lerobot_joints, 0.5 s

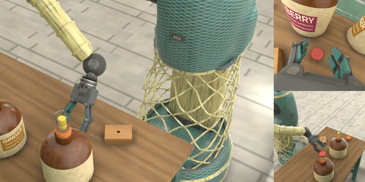R joints 119 43 41 132 32 57 109, 692 -159 816, 71 6 -70, 8 -100 -1, 72. Torso joints 537. Camera 1518 570 1970, -64 -37 -67, -51 86 2
{"j1.pos": 118.8, "j2.pos": 42.9, "j3.pos": 41.2, "j4.pos": 132.3, "j5.pos": 32.2, "j6.pos": 57.4, "j7.pos": 108.6, "grip.pos": 65, "t1.pos": 537.2}

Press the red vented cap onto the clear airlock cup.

{"j1.pos": 116.0, "j2.pos": 42.1, "j3.pos": 41.2, "j4.pos": 130.2, "j5.pos": 29.9, "j6.pos": 56.9, "j7.pos": 109.5, "grip.pos": 65, "t1.pos": 537.2}
